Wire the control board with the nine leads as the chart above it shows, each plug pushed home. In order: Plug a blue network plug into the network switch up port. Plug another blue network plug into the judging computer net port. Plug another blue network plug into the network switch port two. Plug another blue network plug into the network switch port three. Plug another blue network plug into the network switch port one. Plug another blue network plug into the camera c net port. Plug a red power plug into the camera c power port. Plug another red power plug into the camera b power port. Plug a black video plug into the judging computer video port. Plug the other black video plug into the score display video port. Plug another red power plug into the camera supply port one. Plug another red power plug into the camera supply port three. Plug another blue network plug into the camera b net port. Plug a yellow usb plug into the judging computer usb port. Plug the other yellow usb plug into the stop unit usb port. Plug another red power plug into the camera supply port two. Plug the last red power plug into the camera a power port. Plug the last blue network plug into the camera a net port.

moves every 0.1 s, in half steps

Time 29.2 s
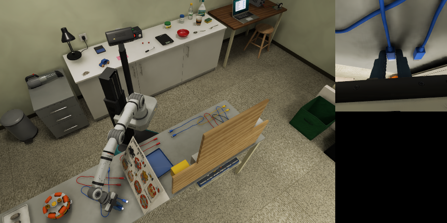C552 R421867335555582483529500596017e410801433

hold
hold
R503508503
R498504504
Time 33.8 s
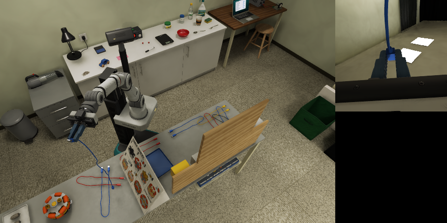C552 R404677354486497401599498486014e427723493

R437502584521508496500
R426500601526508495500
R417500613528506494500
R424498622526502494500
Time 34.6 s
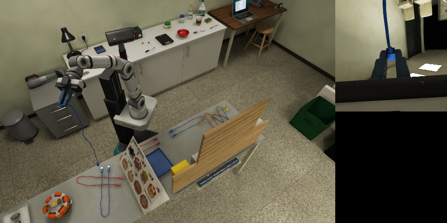C552 R380676401485531406599497484014e426717517

R503498529
hold
R500502496
hold
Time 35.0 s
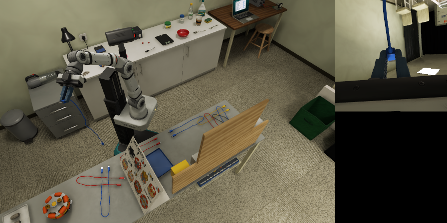C552 R380676405487534407599497485014e426717518

hold
hold
R503496545507494499500
R509494588513488499500
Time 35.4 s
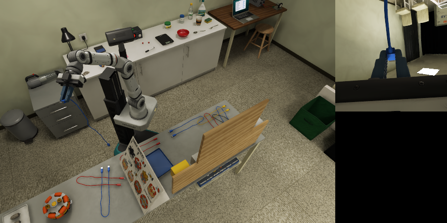C552 R380676405487534407599497485014e427717519

R512492613515484500500
R517496606513484499500
R534498601513480499500
R562498606512474498500
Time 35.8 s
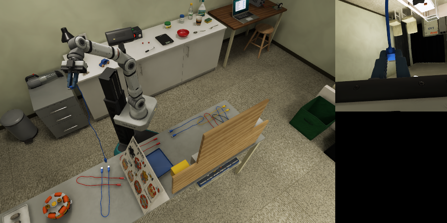C552 R384675429499544410600497498014e431716527

R595498606510466498500
R619502599509458495500
R630502588505452493500
R630502578499452491500
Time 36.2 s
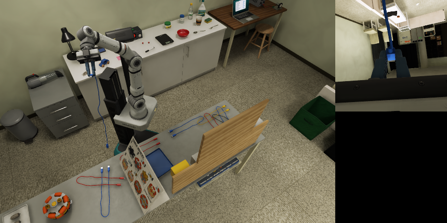C552 R406675449524547415597494524014e442717535

R609502560498460490500
R588502545498466490500
R570502535497472492500
R565500531495472491500
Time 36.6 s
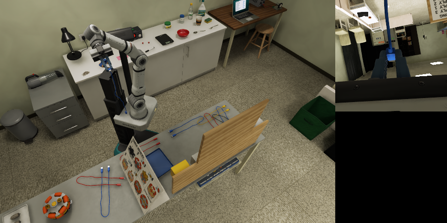C552 R425676460547543423588490547014e450718540

R583500539488464486500
R600500546484452481500
R604496547476446475500
R596490540473444471500
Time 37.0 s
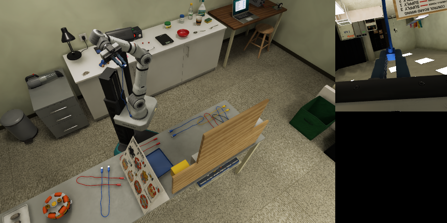C552 R444676468573528437568487572014e457721546

R581486518475448472500
R566486497481454477500
R556490474486464486500
R554494459492472492500
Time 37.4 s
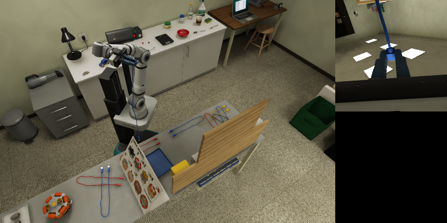C552 R459673469592508462539491592014e452721552

R560498454495476496500
R569502453495474496500
R580506457493470491500
R583506463492468488500
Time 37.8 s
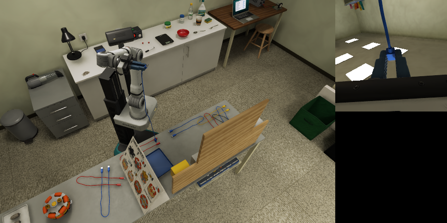C552 R472673461598502480520494598014e440718548

R568502466494470489500
R549496464497472492500
R535492456498476499500
R530492448498480506500
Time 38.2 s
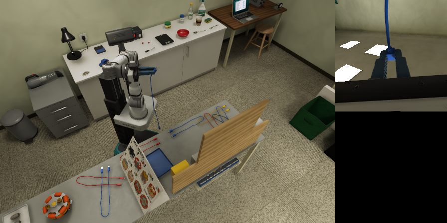C552 R484673453600497500500496600014e434717535

R536496444496484509500
R543502442495486511500
R554510447495486511500
R560514454496488509500
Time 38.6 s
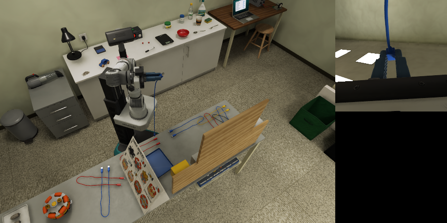C552 R492673442599505511489499599014e434717515

R558516464497490507500
R550514473497492507500
R528508485
hold
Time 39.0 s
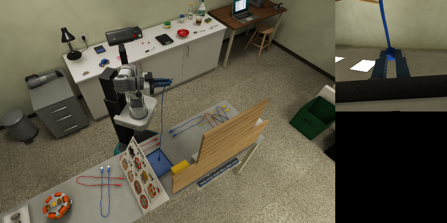C552 R502676436598510517483500599014e436720504

R499498502
R499498502
hold
hold
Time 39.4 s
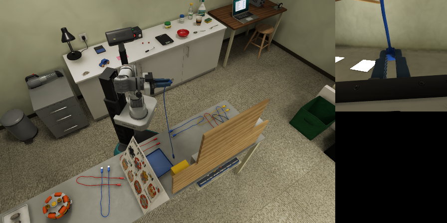C552 R502676436598510517483500599014e436720504

hold
hold
hold
hold
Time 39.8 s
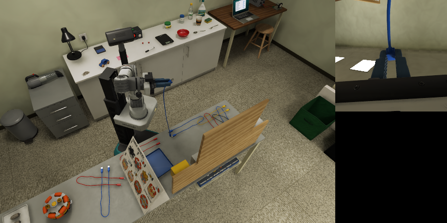C552 R502676436598510517483500599014e436720504

hold
R506528500498500504500
R513562501499502508500
R525596508499502513500
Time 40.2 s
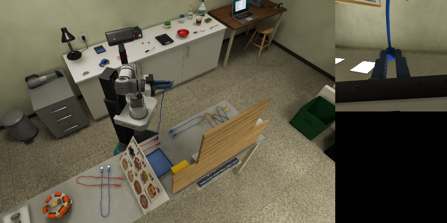C552 R503681436598512516484500599014e436719507

R534614518499500519500
R550618531497498529500
R559606540497498533500
R546570534497498527500
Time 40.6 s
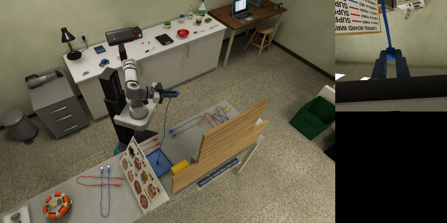C552 R513704442594528517483499599014e437717517

R529540523499500519500
R539546527501504524500
R562574545504510538500
R568596561507522546500
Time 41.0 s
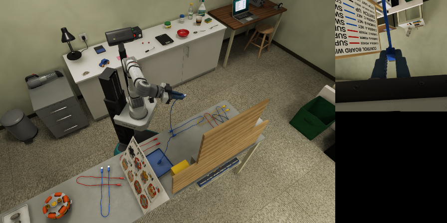C552 R522716448588546515486495599014e437717522

R556604564511532548500
R537608567510542543500
R528608568505548539500
R520602571497550529500
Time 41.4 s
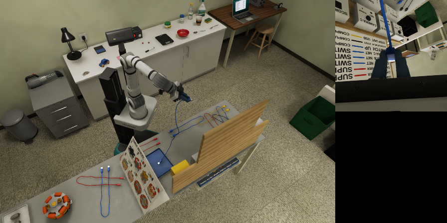C552 R532738462571570496517489598014e431716533

R519592564488548519500
R531590530486546512500
R547592491491542507500
R558598455497538507500
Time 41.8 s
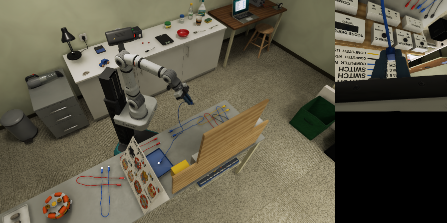C552 R538757468558575469548499588014e425717535

R555598434501534509500
R551598428503532508500
R551602428501530507500
R551606434500526504500
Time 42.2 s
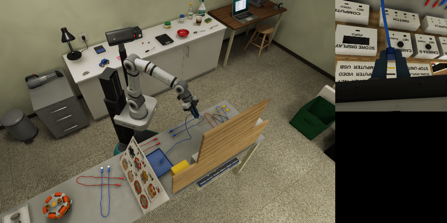C552 R548774457547578459564501576014e442717524

R549610440500524504500
R546612446501522503500
R544614451501520503500
R542618457500518500500
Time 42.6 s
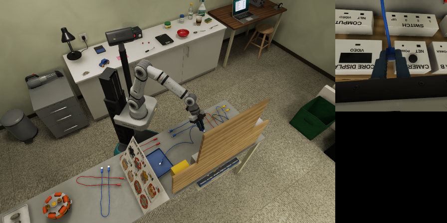C552 R560800444537580452577503564014e461721514

R539622462500518500500
R536626470502516501500
R533626477504512500500
R528618484504510500500
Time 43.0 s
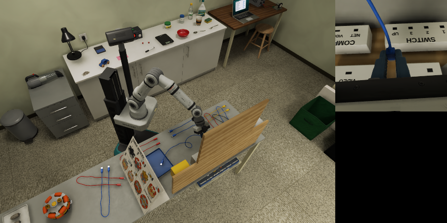C552 R568825438532580450583502556014e479730505

R522606489504508500500
R515584495503506499500
R510560498503504499500
R504530500
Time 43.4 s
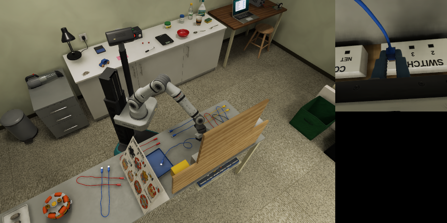C552 R572843436530581450586501552014e489738500

hold
hold
hold
hold
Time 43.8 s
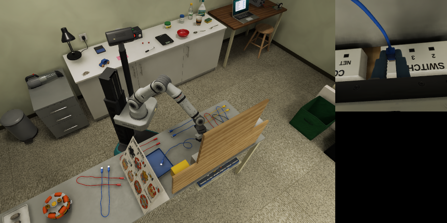C552 R572844436530582450586500552014e490739499

R508524486499500497500
R517548475497498497500
R522556468
R518538473
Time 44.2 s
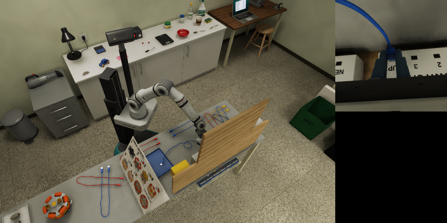C552 R575853432531581450585500552014e494744496

R511518479
R506506485
R506500490
R506498492
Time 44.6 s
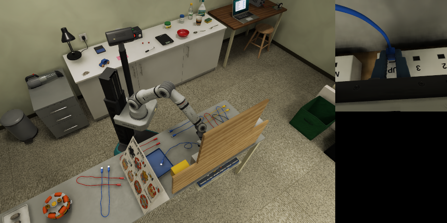C552 R577854429531580450585500552014e497747493

R506500492
R506500490
R507498488
R508500486
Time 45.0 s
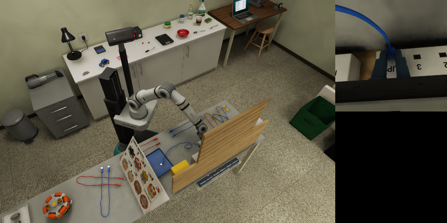C552 R578854427531581450585500552014e497748492

hold
hold
R504500495498500499500
R505500493
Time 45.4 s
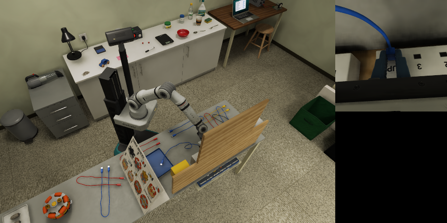C552 R578854427531581450585500552014e497749492

R506500492
R507500488
R508500486
R509500484
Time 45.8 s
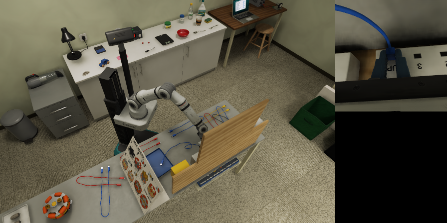C552 R579854426531581450585500552014e498749492

R509500484
R506500490
R507500488
R506500490
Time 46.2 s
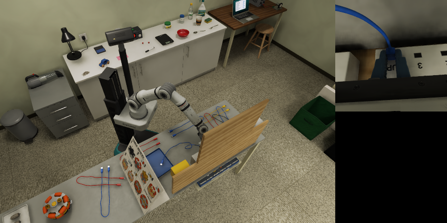C552 R579854426530581450585500552014e498750491

R505500493
R501500498
R500500500
R499500502
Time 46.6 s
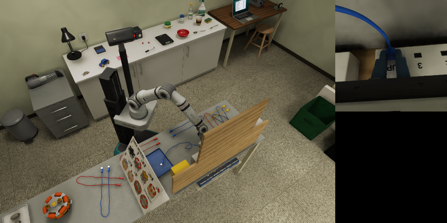C552 R579854426531580449585500552014e498749492

hold
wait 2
R500500500500500500514
hold
hold
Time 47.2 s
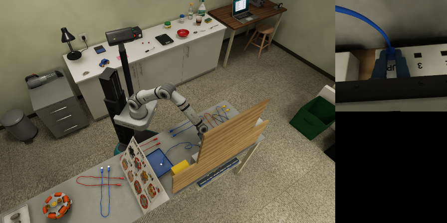C552 R579854426531580449585500552014e498749492

hold
hold
hold
R498498504
R488486519
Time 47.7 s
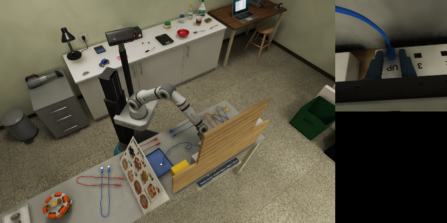C552 R579854426531580449585500552028e498749492

R473472539
R448460558500504500500
R424462559501512503500
R398474521501526503500
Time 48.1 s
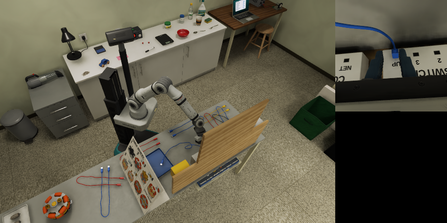C552 R569848436529580448587500549028e490740499

R381490474500540504500
R370500448498548504500
R368498448496552505500
R366494451494552504500
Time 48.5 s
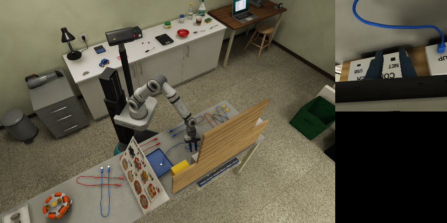C552 R544846429511580441598502521028e482734498

R365492455492550503500
R363490461488550502500
R360486466487550501500
R360486472484550502500
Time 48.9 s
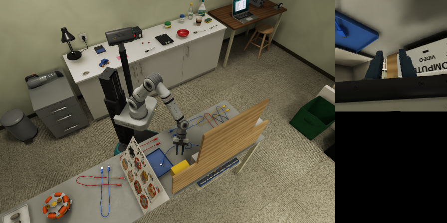C552 R517844421489576436599503487028e474731497

R362490478484550502500
R380510481484542502500
R404532482487534501500
R443550487493520501500
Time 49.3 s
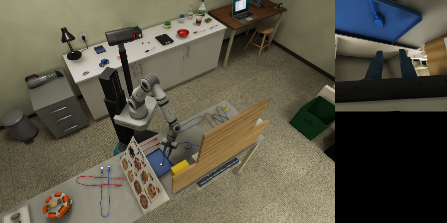C552 R493846416470569434591500459028e471731493

R475548492
R494530500
hold
R500500500
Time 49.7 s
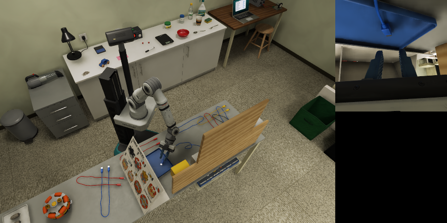C552 R490853416467568435590500456028e474734489

hold
hold
hold
R493528497501486498500
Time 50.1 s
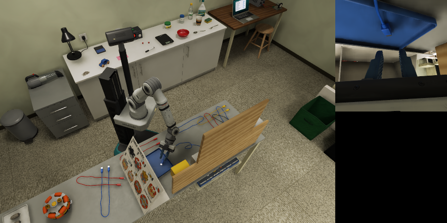C552 R490853416467568435590500456028e474734489

R488554497503472497500
R487564499505476498500
R493552501504486500500
R497532501
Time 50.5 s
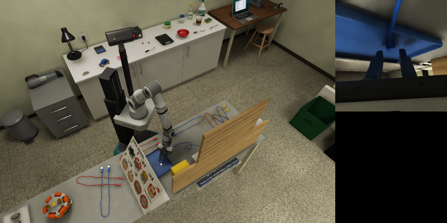C552 R488864415478570432595500469028e475738483

hold
hold
hold
R503504503505504498500
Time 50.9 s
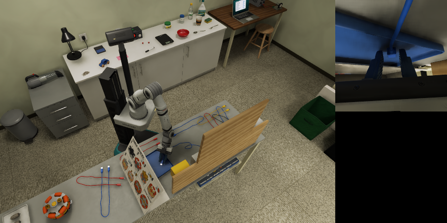C552 R488865415478570432595500470028e476739482

R504506506510506496472
R505504504
R501502503503502499500
hold
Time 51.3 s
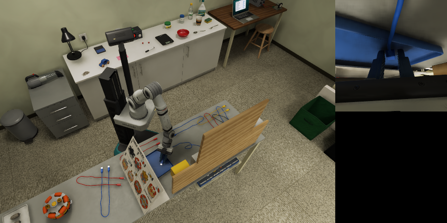C552 R488866416478574436594500467017e475738482

hold
hold
hold
hold
R507472499500498500500
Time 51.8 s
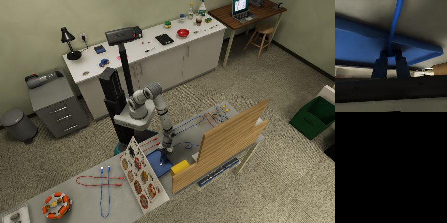C552 R488866416478574436594500467014e475738482

R522446494500492500500
R561436484497474497500
R601450477493458495500
R628466477492448494500
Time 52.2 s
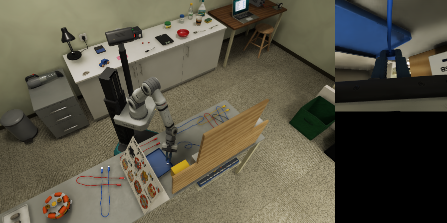C552 R503855413493572431599498487014e472734488

R637474487493444495500
R639478499494440498500
R638480507494440500500
R628484516494442500500
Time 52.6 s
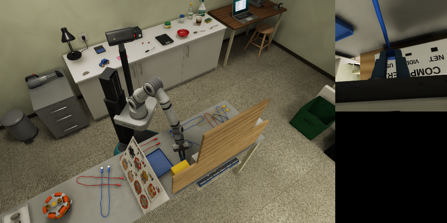C552 R531850413521569431596497527014e476735490

R612486522496448500500
R586488523497460503500
R561490519497470503500
R532496511
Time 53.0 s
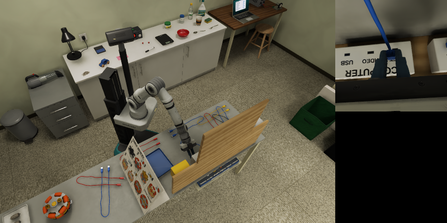C552 R547848417538568437586500551014e479736491

R511498505500494500500
hold
hold
R503516493
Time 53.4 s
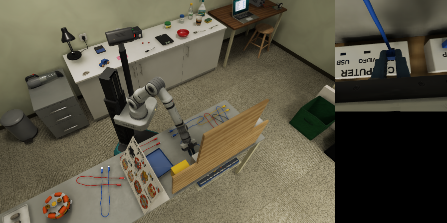C552 R547848417538568437585500552014e480736491

R508532486502500501500
R511536483
R511524485
R507512488
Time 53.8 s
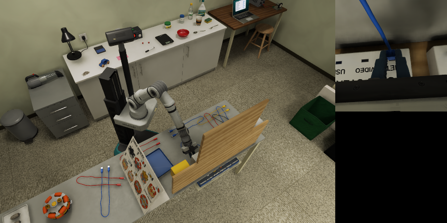C552 R549854414538569438585500552014e483740487

R506504490
R506500490
R506498492
R506500492
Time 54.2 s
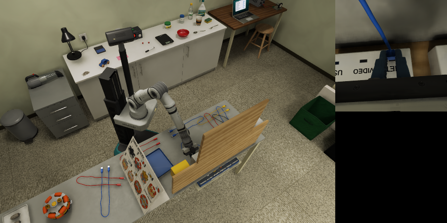C552 R551854412538569438585500552014e484742486

R506498490
R508500486
R508500486
R506500490
